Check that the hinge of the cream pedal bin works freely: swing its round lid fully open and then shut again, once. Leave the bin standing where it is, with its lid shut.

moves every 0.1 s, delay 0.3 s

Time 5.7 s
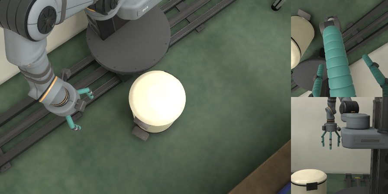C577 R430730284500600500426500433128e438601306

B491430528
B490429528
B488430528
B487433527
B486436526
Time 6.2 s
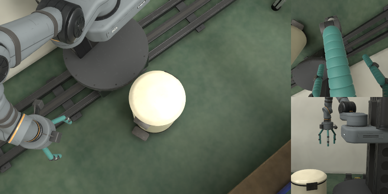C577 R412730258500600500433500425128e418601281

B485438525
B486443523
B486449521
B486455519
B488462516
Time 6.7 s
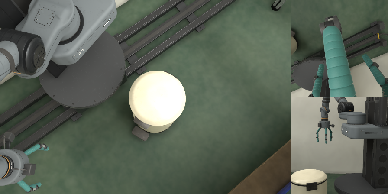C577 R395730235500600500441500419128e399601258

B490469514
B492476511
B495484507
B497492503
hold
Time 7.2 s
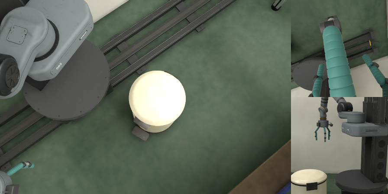C577 R386730222500600500446500416128e389601245

hold
hold
hold
R501501501500500500460
R509504505503501497460
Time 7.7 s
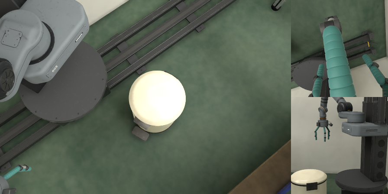C577 R385730220500600500446500416128e388601244

R518507510506502494460
R527511515510503490460
R534514519512503488460
R538516520512503487460
R539515521512504486460
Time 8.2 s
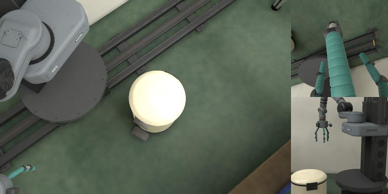C577 R392733224508599508444511418104e388604241

R538515521513504486460
R537515521513504486460
R538515521513504486462
R538514521513504486500
R538515520513505486500
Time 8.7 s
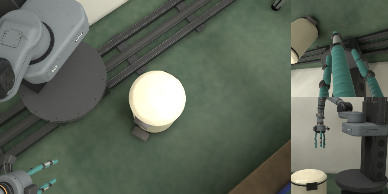C577 R412741236532590530446543428059e390618231

R537514520512505486500
R538514521513504486500
R537514520513504487500
R537515520513504487500
R537514520512505486500
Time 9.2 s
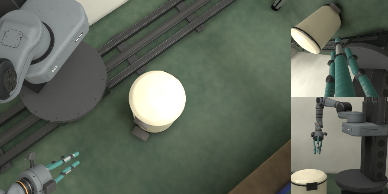C577 R432749247554570547455571446030e392639224

R537514520512505486500
R536514520513505487500
R537514520513504487500
R537514520512504487500
R537515520513505487500
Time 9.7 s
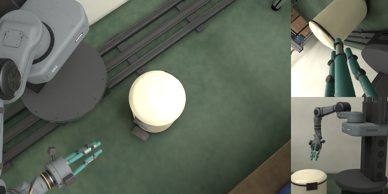C577 R452756258571542557472591469030e399667224

R536515519513505488500
R532513516511505489500
R527511514509504491500
R520510510507503493500
R513506507504503496500
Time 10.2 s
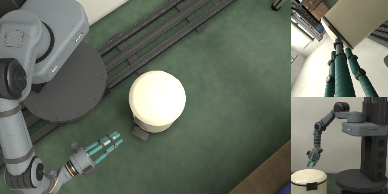C577 R471763268581510558493599492030e409698239

R506503504502502498500
hold
hold
hold
hold
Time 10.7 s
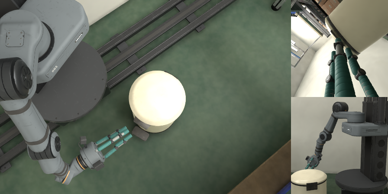C577 R477766272583500556500600500030e412713257

hold
R508501508e507493489
R516501515e515489484
R520501518
R520500516
R518500512
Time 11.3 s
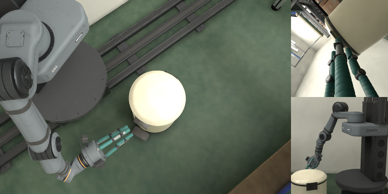C577 R481766275583500556500600500030e415711253

R513500508
R506500505
hold
hold
R500500500500500500482
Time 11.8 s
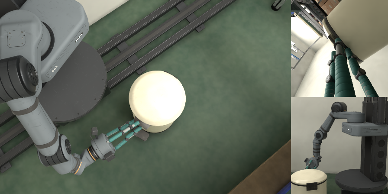C577 R488766281583500556500600500030e423708251

hold
hold
hold
hold
R500500500
hold
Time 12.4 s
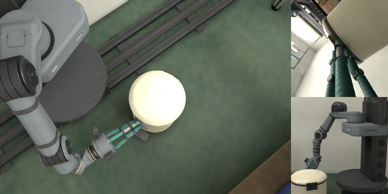C577 R488766281583500556500600500014e423708251

hold
R500493499498500501500
R501485500495500503500
R501478500492500504500
R502474501491500505500
R503471502490500506500e517446474
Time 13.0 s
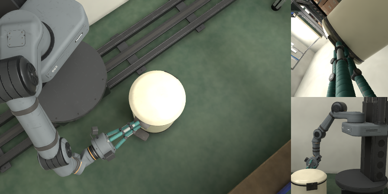C577 R488764281583504555498600496012e425702244

R504465504488499507500e522439482
R505460508487499507500e527432488
R507458511485499509500
R509457514484499509500
R512457518485499509500
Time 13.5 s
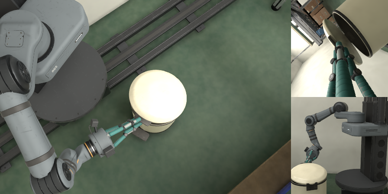C577 R490747283581526552485596475012e436671231

R513458521485499509500e547427537
R512466520486498508500e538432554
R509477516490498506500e517445559
R508483514493499505500e500456557
R508483514493499504500e491458554
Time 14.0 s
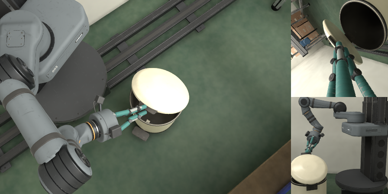C577 R495726292574555539468579448012e458631246

R509482516492499505500e487457554
R514477522488499507500e483448568
R518473528484500509500e477444575
R522472532483500510500e472450569
R521476531485500510500e470467552
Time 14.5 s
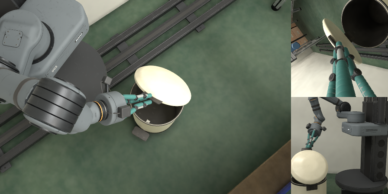C577 R500716300567568530462566435012e453607277

R515484523490500507500e464492532
R509490514493500503500e465506521
R506493509494501502500e478509517
R507493509495500502500e486505514
R507494509496500502500
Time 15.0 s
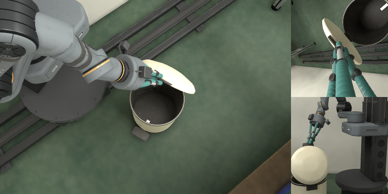C577 R508706314556582512454543423012e436594301

R507494510496500502500
R507494510496500502500e496505512
R509494514494500503500e506500511
R513493518491500504500e516499512
R515492521489500505500e522500515
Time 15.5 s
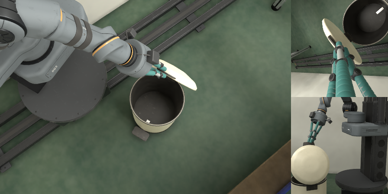C577 R511703319551586505451534420012e432597308

R518492525488500507500e531503518
R522493532486500508500e541508526
R523495535485500508500e545514533
R520498530487500507500e542513532
R515500523490500505500e536508528
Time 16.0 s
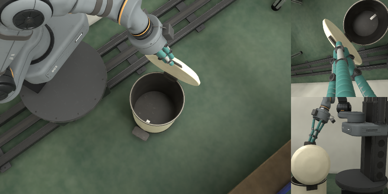C577 R519699332541590488449511415012e446598317

R510501515493500503500e524503520
R506501509496500502500e516501513
hold
hold
R501500501500499499500
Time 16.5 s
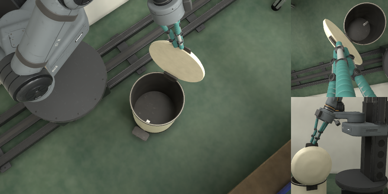C577 R526698343532591472448492415012e463602330

hold
hold
hold
Re503494501
Re507488503
Re508486504
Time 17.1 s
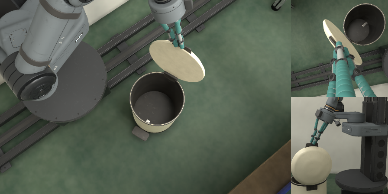C577 R526698343532590472448492415012e463602331

Re506487503
Re507489504
hold
Re507490507
Re508486509
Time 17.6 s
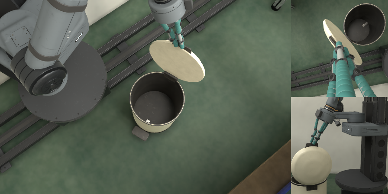C577 R526698343532590472448492415012e467596333

R500501501
Re504492507
Re505491509
Re504492509
Re503494509
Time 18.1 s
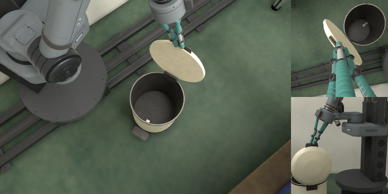C577 R526698343533590472448492415012e469591336

Re503494509
Re502494509
Re502495509
R498500498501500500500
R494500491504500498500
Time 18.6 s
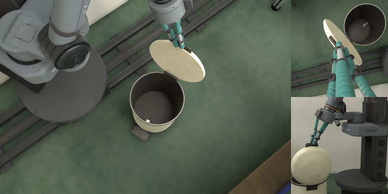C577 R526698343533590472448492415012e471587340

R488500481508500495500
R483501472512500493500
R481503469513499493500
R482505471512500494500
R483506473511500494500
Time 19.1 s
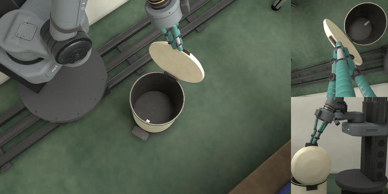C577 R523698338538590479448502414012e464583331

R485506476510500495500
R488506483507500497500
R493504490505500498500
R494504492504500498500
R494504492504500498500
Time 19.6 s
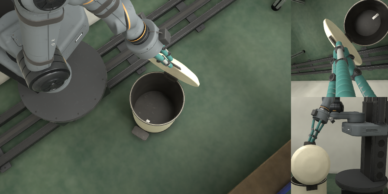C577 R515700324548587497450525417013e452585311

R495503493504499498500
R495503493504499499500
R495503492505500498500
R495502493505500497500
R494503488503500497500
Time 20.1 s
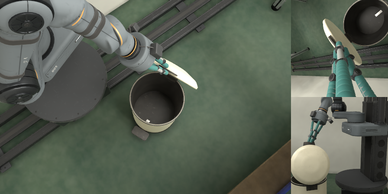C577 R512702320552585503452533419013e443589306

R493505485504500497500
R493507485507500495500
R492508485509500494500
R490511482510500494500
R487516476512500493500e504521468
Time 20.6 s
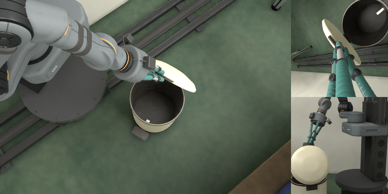C577 R508705314556583510453541422013e438593301

R483523472515500491500e503535456
R482527471516500490500
R483529472516500490500
R485531474516500490500
R486533476516500490500
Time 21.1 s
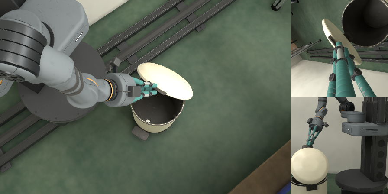C577 R501714302566570527460563434012e442607281

R487536477516500489500
R488537479515500489500
R490538481515501490500
R491539484515501491500
R493542486515502491500
